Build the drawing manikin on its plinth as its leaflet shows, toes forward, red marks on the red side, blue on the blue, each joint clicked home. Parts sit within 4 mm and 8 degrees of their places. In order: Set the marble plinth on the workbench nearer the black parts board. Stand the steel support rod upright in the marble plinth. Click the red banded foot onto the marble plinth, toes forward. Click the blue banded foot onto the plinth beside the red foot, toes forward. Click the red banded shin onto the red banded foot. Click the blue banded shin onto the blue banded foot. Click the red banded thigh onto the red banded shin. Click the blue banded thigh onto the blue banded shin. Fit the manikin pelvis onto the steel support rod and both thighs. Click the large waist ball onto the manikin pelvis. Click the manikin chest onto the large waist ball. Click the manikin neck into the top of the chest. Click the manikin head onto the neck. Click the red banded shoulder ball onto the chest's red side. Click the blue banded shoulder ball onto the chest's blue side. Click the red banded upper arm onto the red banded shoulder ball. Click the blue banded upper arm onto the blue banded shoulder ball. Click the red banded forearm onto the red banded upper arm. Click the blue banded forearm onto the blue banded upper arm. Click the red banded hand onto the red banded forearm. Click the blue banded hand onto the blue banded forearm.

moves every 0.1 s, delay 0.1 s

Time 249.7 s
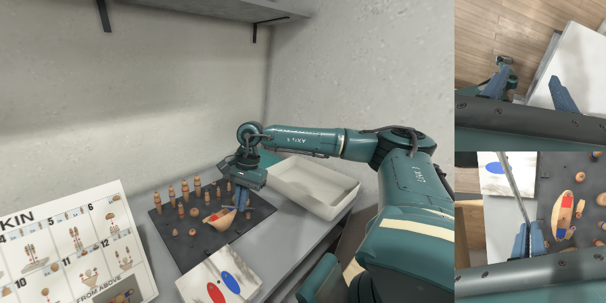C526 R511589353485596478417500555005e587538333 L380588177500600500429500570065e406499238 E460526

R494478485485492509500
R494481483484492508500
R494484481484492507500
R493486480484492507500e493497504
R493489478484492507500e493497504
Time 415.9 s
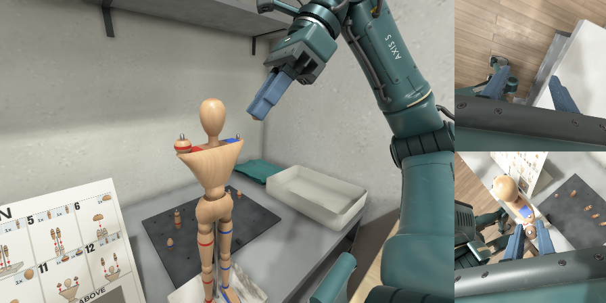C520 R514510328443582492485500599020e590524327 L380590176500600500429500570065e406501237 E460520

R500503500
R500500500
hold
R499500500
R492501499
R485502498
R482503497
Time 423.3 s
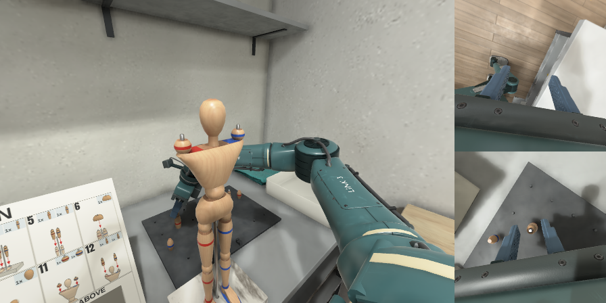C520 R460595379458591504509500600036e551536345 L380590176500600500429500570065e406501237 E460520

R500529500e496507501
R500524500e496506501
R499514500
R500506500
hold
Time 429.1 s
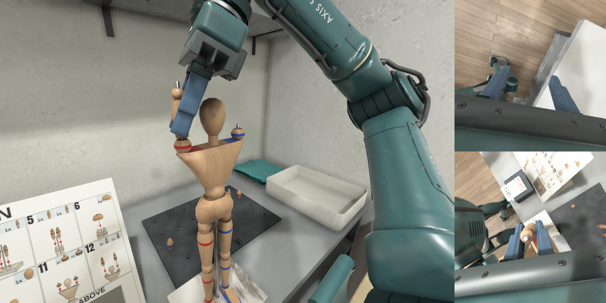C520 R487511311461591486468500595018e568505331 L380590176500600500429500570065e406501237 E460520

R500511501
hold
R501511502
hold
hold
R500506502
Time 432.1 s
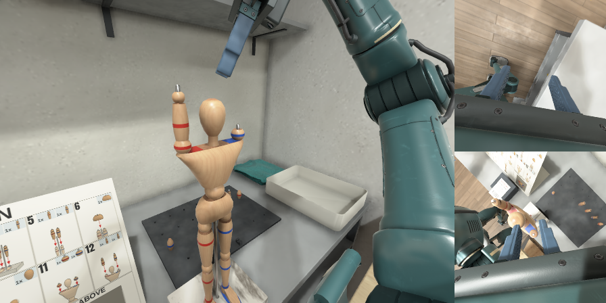C520 R502493330458591496493501600029e572502326 L380590176500600500429500570065e406501237 E460520

R505500510501505500500
hold
hold
hold
hold
hold
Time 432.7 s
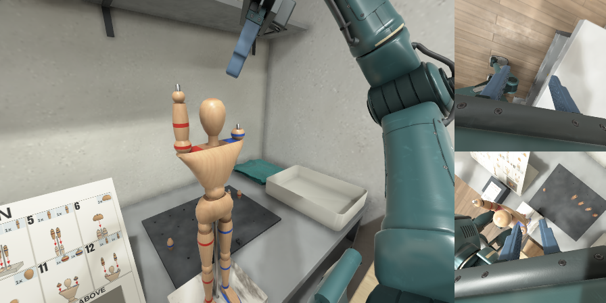C520 R505493335458591500502500600029e573502326 L380590176500600500429500570065e406501237 E460520

R497502503
R493506509499501501500
R486513518498503503500
R480520527497504504500
R476528535497505505500
R473536542497507506500
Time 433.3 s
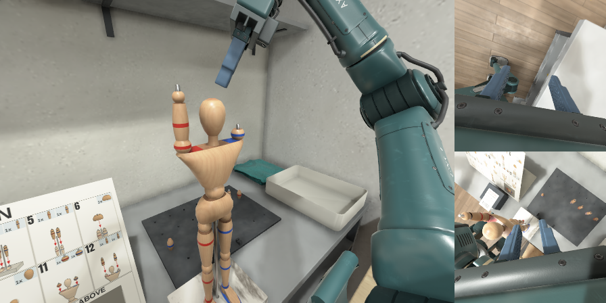C520 R499498342455589500505503600029e571505329 L380590176500600500429500570065e406501237 E460520

R473544547498508506500
R474552551499508506500e497529516
R478558552500508505500e498532515
R483563551501509504500e499530512
R488564547502509503500e501530509
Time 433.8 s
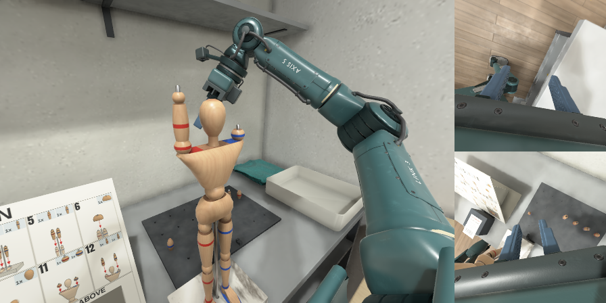C520 R485524368447584503518508598029e569519337 L380590176500600500429500570065e406501237 E460520

R494564543503508502500e504529506
R499561537504507502500e506526504
R502555530505506501500e507523502
R504545523504504500500e505518501
R504535516503503499500e504513500
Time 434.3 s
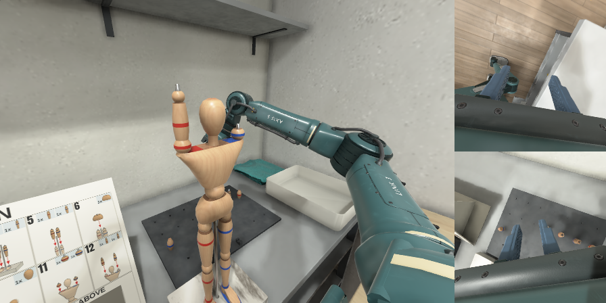C520 R482557390445582515532503595029e571533340 L380590176500600500429500570065e406501237 E460520

R504523510502502500500e503508500
R502511505502501500500e502505500
hold
R500500500
hold
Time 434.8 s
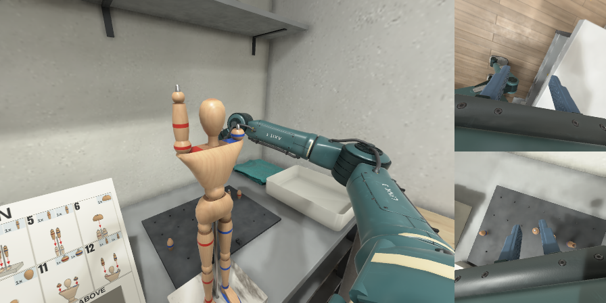C520 R484568396446582520534500594029e572538340 L380590176500600500429500570065e406501237 E460520

hold
R500511500500500500507
R499523500
R499537500
R498543500
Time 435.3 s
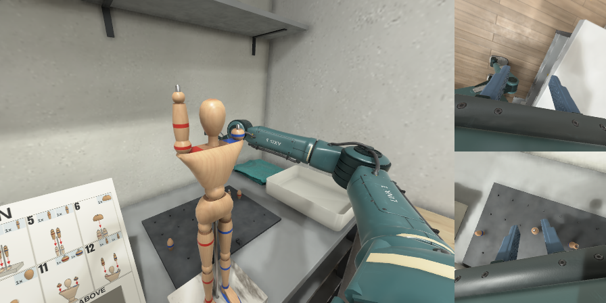C520 R484575396446582520535500594036e573539340 L380590176500600500429500570065e406501237 E460520

R499538500
R499528500
R500514500
hold
hold
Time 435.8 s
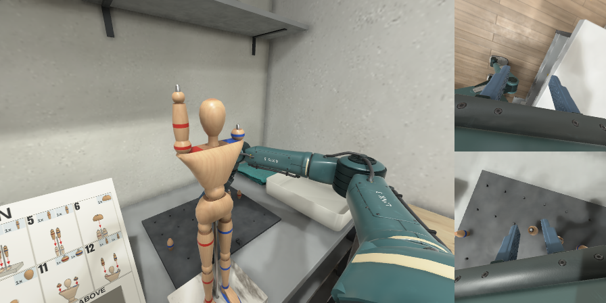C520 R483590396446582520535500594036e573544340 L380590176500600500429500570065e406501237 E460520

R500500500
R499502500
R497510501
R496519502
R497526501
R499529500
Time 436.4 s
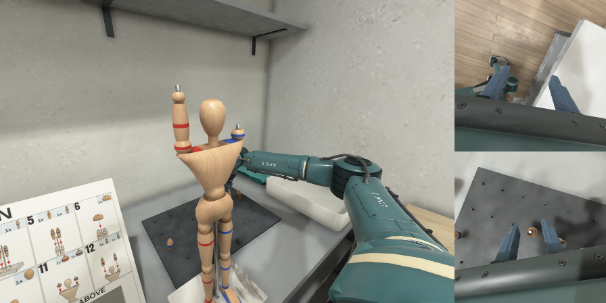C520 R482597396446582520535500594036e571547341 L380590176500600500429500570065e406501237 E460520

R500528500
R500524500
R500515500
R501506500
R501501500
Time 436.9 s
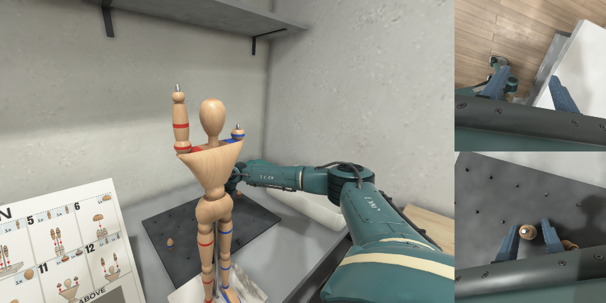C520 R482607396446582520535500594036e570550341 L380590176500600500429500570065e406501237 E460520

hold
R500500500499500500463
hold
R500500499500500500500
hold
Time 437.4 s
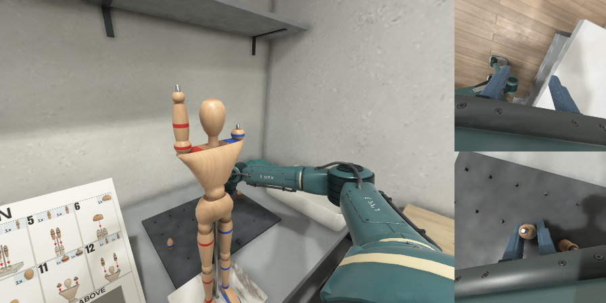C520 R482607396446582520535500594019e570550341 L380590176500600500429500570065e406501237 E460520

R500500500
hold
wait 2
R500489500e500493501
R501478499
R505470492
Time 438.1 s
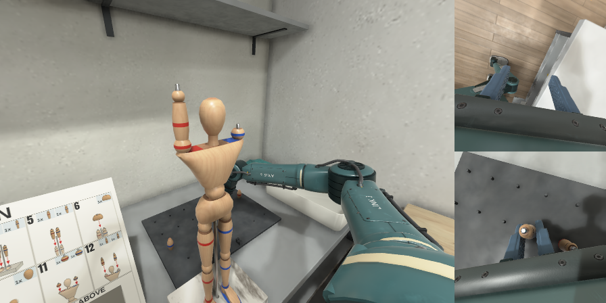C520 R482604396446582520535500594018e571548341 L380590176500600500429500570065e406500237 E460520

R509466484500499500500
R514461477500498500500
R518459471
R519457469500498500500
R519457469499497500500
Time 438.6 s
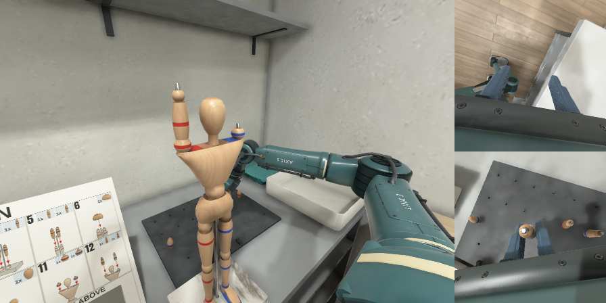C520 R490581383446582519533499595018e584543335 L380590176500600500429500570065e406501237 E460520

R519457469
R520456468499498500500
R519457468500497500500
R519457469
R519457469499498499500
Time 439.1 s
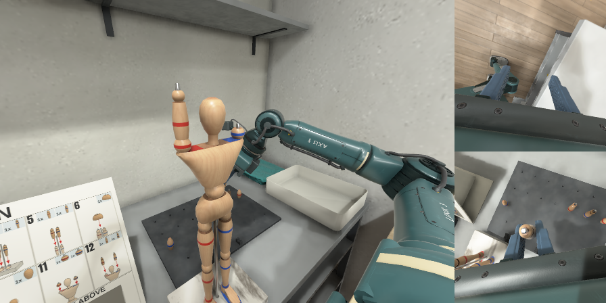C520 R499560367445582517529499596018e593541328 L380590176500600500429500570065e406501237 E460520

R519457468499498499500
R519456468499497500500
R519457469499497500500
R519457469
R518457469500498500500
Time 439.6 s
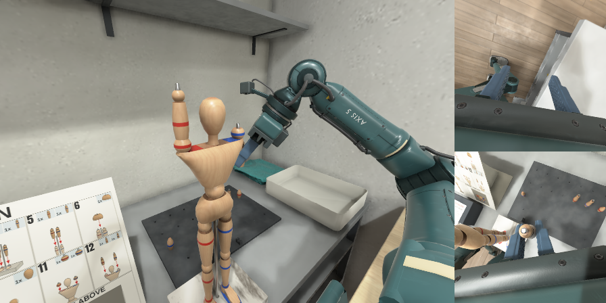C520 R510537350445582515526500597018e596540325 L380590176500600500429500570065e406501237 E460520

R519456468500497500500e496487502
R519456468e494483503
R519456469499498500500e491480504
R517458470499497500500
R512465474
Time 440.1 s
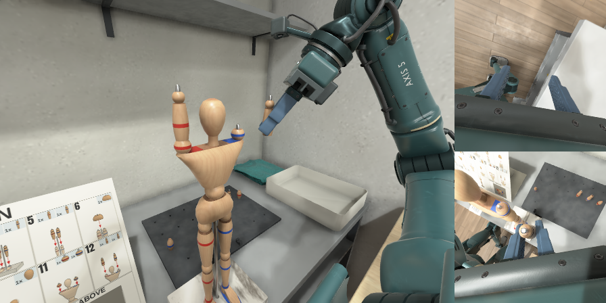C520 R521514333444582513522500597018e594533326 L380590176500600500429500570065e406501237 E460520

R505473479500498499500
R493485487
R483495494
R479503500
R480506502
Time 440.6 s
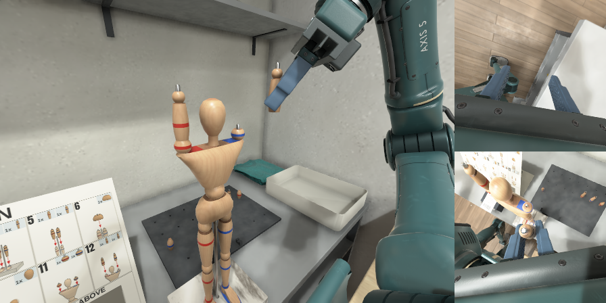C520 R518505325444582512520500598018e587524329 L380590176500600500429500570065e406501237 E460520

R488505502
hold
R500500500
hold
R498500500
R493501501e500497499
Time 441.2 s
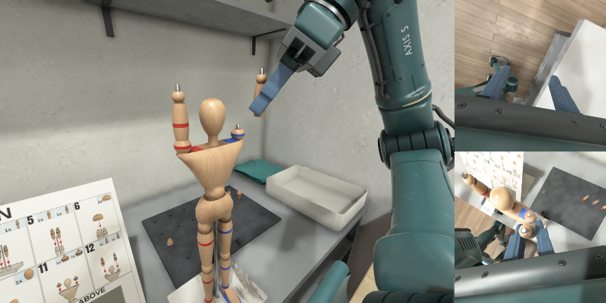C520 R514506326444582512520500598018e585523330 L380590176500600500429500570065e406501237 E460520

R486502503
R482503503
R482504503499500500500
R489505502
R495505501
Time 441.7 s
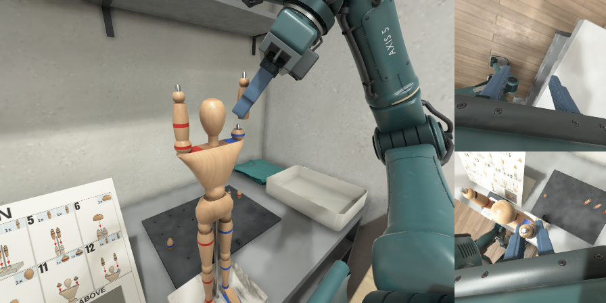C520 R507508327444582511520500598018e583521331 L380590176500600500429500570065e406501237 E460520

R499506500
R500506500
R500504500
hold
hold
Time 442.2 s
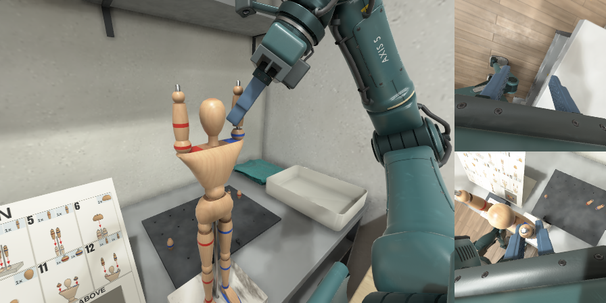C520 R505510327444582511520501598018e583523331 L380590176500600500429500570065e406501237 E460520

hold
R500504500
R500508500
R500509500
R500511500
R499511500
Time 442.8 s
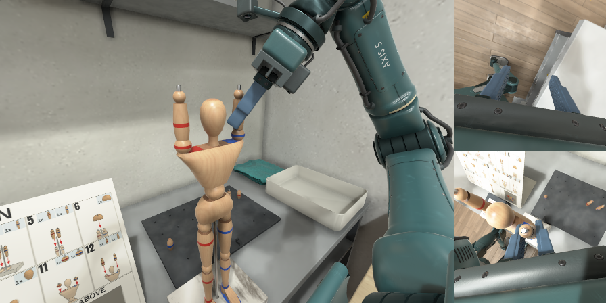C520 R506512328443581512520500598018e584524331 L380590176500600500429500570065e406501237 E460520

hold
hold
R498506500
R498502500499499498500
R498499500
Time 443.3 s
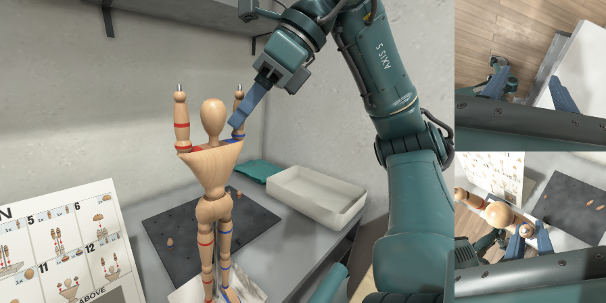C520 R506512328443581511520500598018e585524331 L380590176500600500429500570065e406501237 E460520

R499498500
R500497500
hold
hold
R500497500500500501512
hold
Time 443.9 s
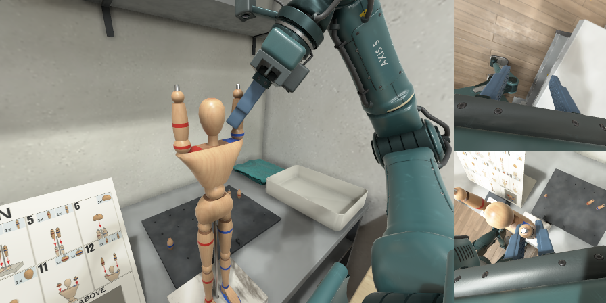C520 R505511328444582511520501598020e584524331 L380590176500600500429500570065e406501237 E460520

R501498499500500500500
hold
R500501500
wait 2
R509497498
R520493497
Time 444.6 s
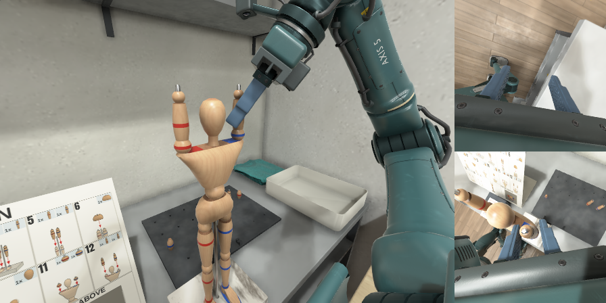C520 R506511327444582511520501598030e584524331 L380590176500600500429500570065e406501237 E460520

R529492498500501500500
R533494501500503500500
R527502507500505500500
R516512515500506500503
R503524524500508499500
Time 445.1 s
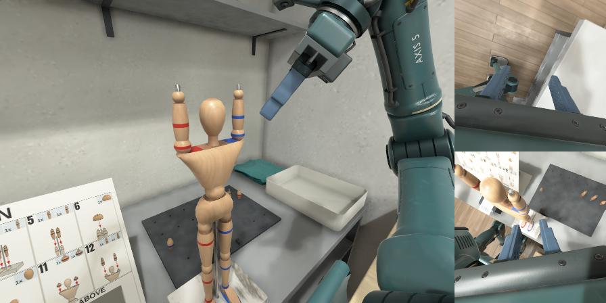C520 R520509329444582514525501597030e591529328 L380590176500600500429500570065e406501237 E460520

R494533532500511499500
R489538535500512500500
R487539535501512500500
R486540537501513500500
R485541537500513500500
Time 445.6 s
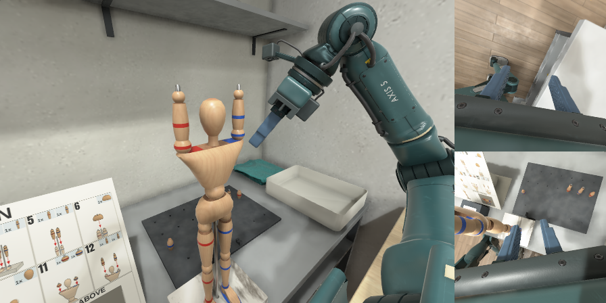C520 R516528347449582525544500590033e596538325 L380590176500600500429500570065e406501237 E460520

R485540536500512500500
R486540536501512500500
R486539536501512500500
R485540537501513501500
R485540536501513501500
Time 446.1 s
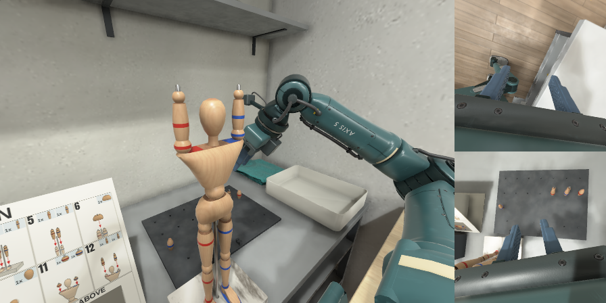C520 R509548365456582535562500578033e595540326 L380590176500600500429500570065e406501237 E460520

R486540537500513500500e488498509
R486539536500512500500
R485538536501512500500
R485541537501513500500
R485540536501513501500
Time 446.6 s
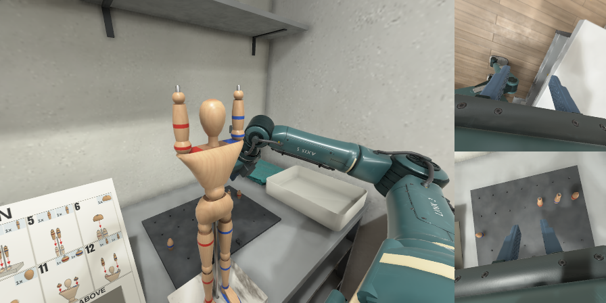C520 R502570385465583544578500562033e588541332 L380590176500600500429500570065e406501237 E460520

R486539535501512501500
R487535532501511500500
R490528526501509500500e477501511
R493518518501506500500
R496508509
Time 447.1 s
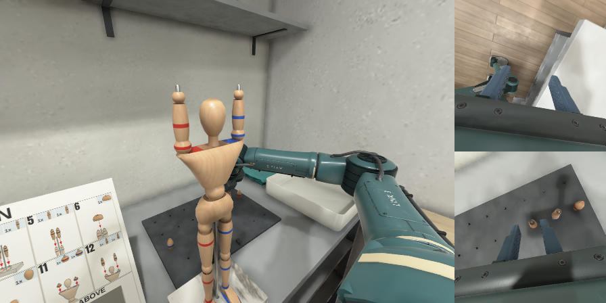C520 R495589402475582551590500544033e576542339 L380590176500600500429500570065e406501237 E460520

R498503502500501500500
hold
hold
R499508503
R498517505
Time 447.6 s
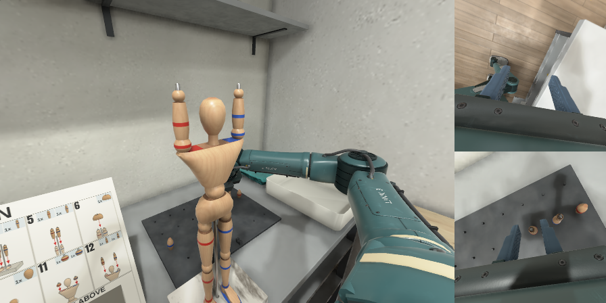C520 R494591405476582552591500542033e573542340 L380590176500600500429500570065e407501237 E460520

R498525503
R499528501
R500527500
R500522500
R500514500
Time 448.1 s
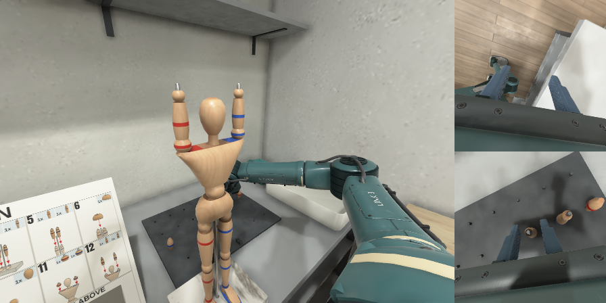C520 R494604406476582552591500542033e571546341 L380590176500600500429500570065e406501237 E460520

R500506500
hold
R500500500500500500467
hold
hold
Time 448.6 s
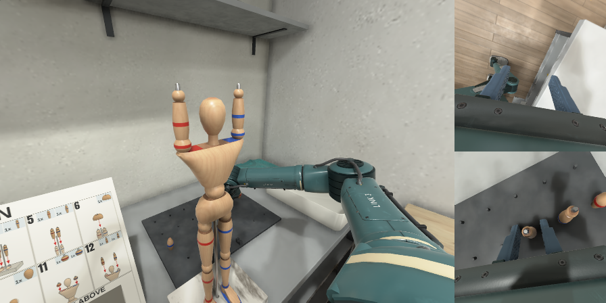C520 R493607406476582552591500542029e570547341 L380590176500600500429500570065e406501237 E460520

R501500500
hold
hold
hold
hold
R500490500
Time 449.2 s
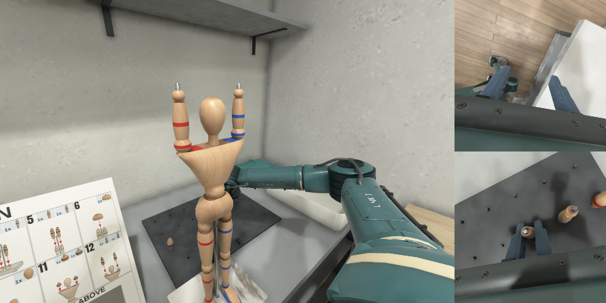C520 R494607406476582552591500542015e571547341 L380590176500600500429500570065e406501237 E460520

R500477500
R499463500
R499452499500499500500
R499446497500497500500e504484498
R500445496500495500500e503483498
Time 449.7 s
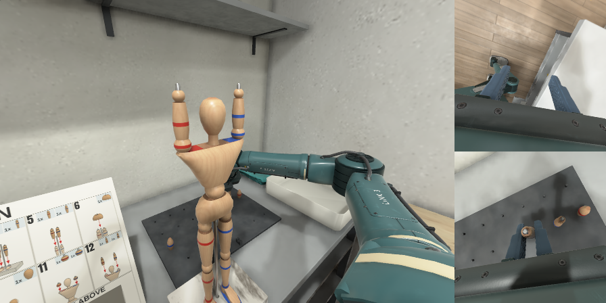C520 R494587405475582552590500544015e573542340 L380590176500600500429500570065e406501237 E460520

R500445494500493500500e504484497
R499447492500491500500
R499445490500489500500
R499445488499487500500
R499445487499486500500
